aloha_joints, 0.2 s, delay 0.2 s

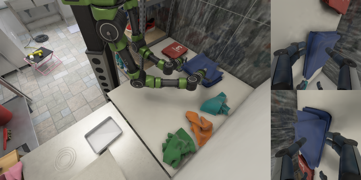R joints 1 12 85 80 -55 92, 681 -70 953, 51 51 -69, -32 -63 -71, 50, tips 0 -34 145, 12 33 146, -12 33 147. L joints -45 11 85 -87 -94 -91, 545 53 944, 51 51 -69, 42 56 72, 52, tips 0 34 145, 12 -35 147, -12 -34 147. Torso joints 669. Base. Camera 267 -769 1710, -9 56 -82, 99 13 -2
[-0.788, 0.190, 1.486, -1.512, -1.641, -1.594, 0.41, 0.000, 0.034, 0.145, 0.012, -0.035, 0.147, -0.012, -0.034, 0.147, 0.016, 0.215, 1.482, 1.390, -0.960, 1.614, 0.40, 0.000, -0.034, 0.145, 0.012, 0.033, 0.146, -0.012, 0.033, 0.147, 0.669, 0.000, 0.000, 0.000]

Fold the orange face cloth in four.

[-0.840, 0.176, 1.685, -1.406, -1.718, -1.767, 0.40, 0.000, 0.035, 0.146, 0.012, -0.034, 0.147, -0.012, -0.033, 0.147, 0.047, 0.174, 1.716, 1.137, -1.077, 1.917, 0.40, 0.000, -0.035, 0.146, 0.012, 0.034, 0.146, -0.012, 0.033, 0.147, 0.669, 0.000, 0.000, 0.000]
